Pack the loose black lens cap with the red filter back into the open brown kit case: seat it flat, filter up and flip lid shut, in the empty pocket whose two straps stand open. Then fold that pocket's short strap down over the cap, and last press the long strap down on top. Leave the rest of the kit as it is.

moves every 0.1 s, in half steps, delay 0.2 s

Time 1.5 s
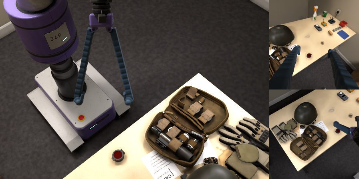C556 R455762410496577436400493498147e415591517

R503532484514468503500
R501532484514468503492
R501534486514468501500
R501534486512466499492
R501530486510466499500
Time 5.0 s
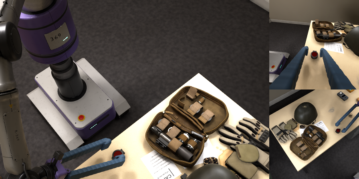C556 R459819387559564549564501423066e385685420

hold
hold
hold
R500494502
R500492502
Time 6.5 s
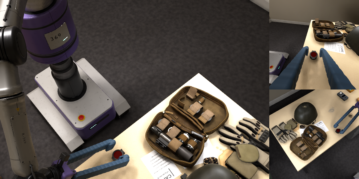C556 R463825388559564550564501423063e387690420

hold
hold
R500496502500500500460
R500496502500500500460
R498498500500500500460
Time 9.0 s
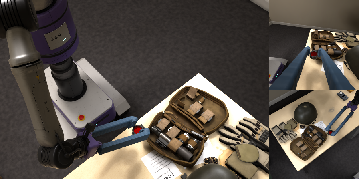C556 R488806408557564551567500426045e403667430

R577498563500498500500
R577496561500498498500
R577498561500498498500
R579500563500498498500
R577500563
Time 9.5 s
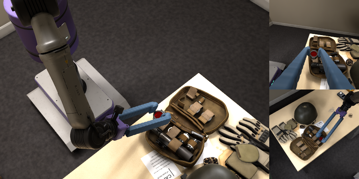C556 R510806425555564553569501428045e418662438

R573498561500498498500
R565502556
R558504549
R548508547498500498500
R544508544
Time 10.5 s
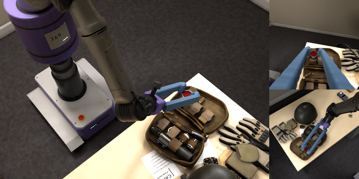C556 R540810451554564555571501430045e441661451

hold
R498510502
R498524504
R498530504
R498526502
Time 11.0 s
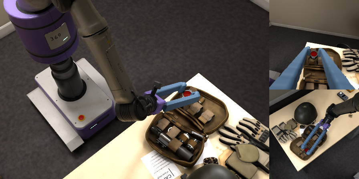C556 R540812451554564555571500430045e442662451

R496520498
R494516497498500500500
R494512499
R494508499
R496508500
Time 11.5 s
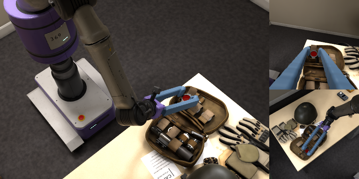C556 R539819451554564555571500430045e443667449

R496506500
R498502502
R498498502
hold
hold
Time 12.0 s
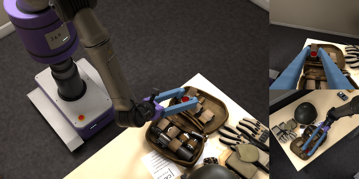C556 R538821450554564554571500430045e442669448

hold
hold
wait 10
R498498502502500500510
R498498502502500500508
hold
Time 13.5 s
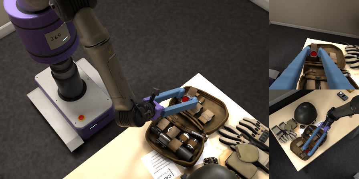C556 R538821451554564554571500430045e442669448

hold
R500496500500500500503
R494488495
R487478489
R476472480
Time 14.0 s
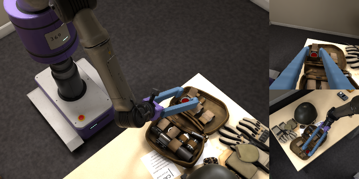C556 R538821451554564555571500430056e442669447

R469476471
R467488469
R470498475
R483500484
hold
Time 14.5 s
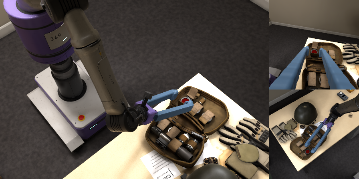C556 R531817444554564555571500430056e437667445

hold
hold
R498496502498500500460
R498498502500500500460
R498498502500500500460
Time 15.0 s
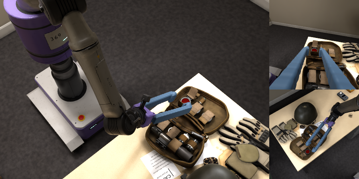C556 R530817442554564555571500430055e436668444

R500498500500500500479
hold
hold
hold
R509500509
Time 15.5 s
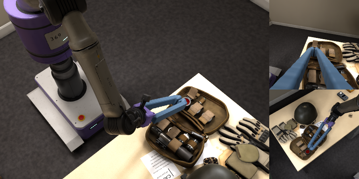C556 R530817442554564555571500430000e436668444

R520504518
R522510520
R516514518
R511514513
R507514511
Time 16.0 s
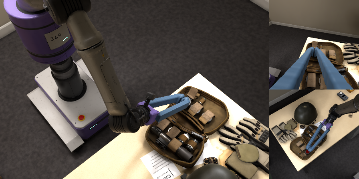C556 R533820445554564555571500430000e438669445

R504508504
hold
R500502502
hold
R502500504498500502500
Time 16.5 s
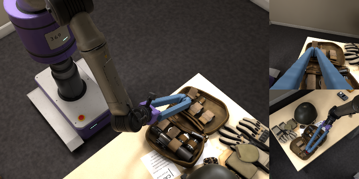C556 R535822447554564555571500430000e440671445

R507486511491500509500
R516468520482500518500
R531454533476498524500
R544450544474498526500
R554462551471500527500
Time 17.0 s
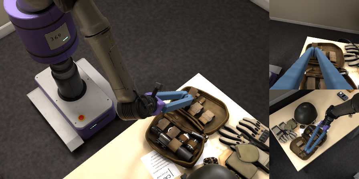C556 R538818450549572549571500429000e443662452

R555476555471500527500
R552494551474498526500
R544512542478498522500
R528530527485500515500
R511538513
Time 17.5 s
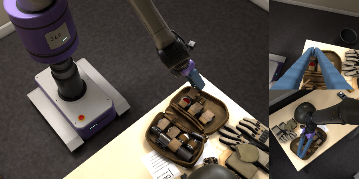C556 R552813464528591529572500430000e458642480

R496522498
R485500489
R479482484
R476476478
R472480473504500496500
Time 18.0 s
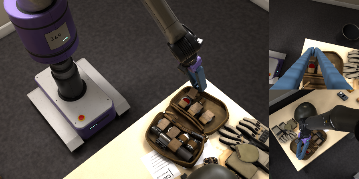C556 R552819465524594525571500430000e465645485

R466486473511500491500
R463494468517500486500
R463500466522500480500
R465508469524500476500
R469514471524500476500
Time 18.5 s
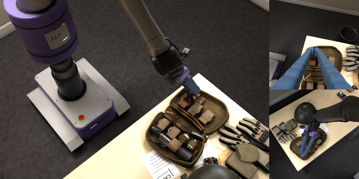C556 R544816457532589533571500430000e456644476

R476520478522500478500
R481522484520500480500
R487520491516500483500
R492516495509500489500
R498508500
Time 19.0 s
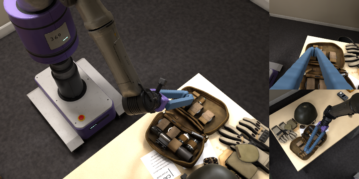C556 R537821449548573549571500430000e445660455

hold
R498506502500502502500
hold
R498504500500500500510
R496488498
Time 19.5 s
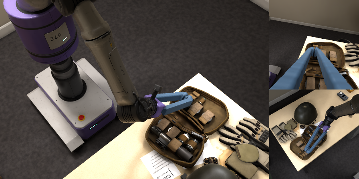C556 R537822449551569551571500430000e443665450

R491468493500500502523
R483438486500500500500
R474418478502500498532
R467414469504500496500
R463416464506500497540
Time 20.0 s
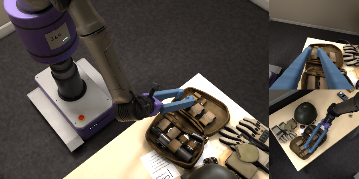C556 R534813446551569551571499430034e440660451

R461420464506498497527
R465428467506498497523
R474444476
R481462484504498498500
R491478493
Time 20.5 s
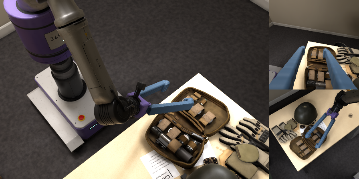C556 R525792437554565554571500429100e429651449

R498492498502500498500
hold
hold
hold
hold
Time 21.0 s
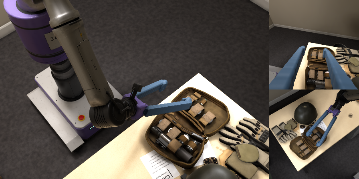C556 R523789435554564555571500430100e427650448

R498496502
hold
hold
hold
hold
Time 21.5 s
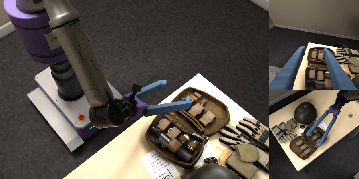C556 R523789435554564555571500430100e427650448

hold
hold
hold
hold
hold
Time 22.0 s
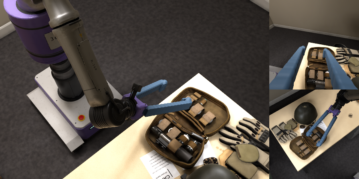C556 R523789435554564555571500430100e427650448

done
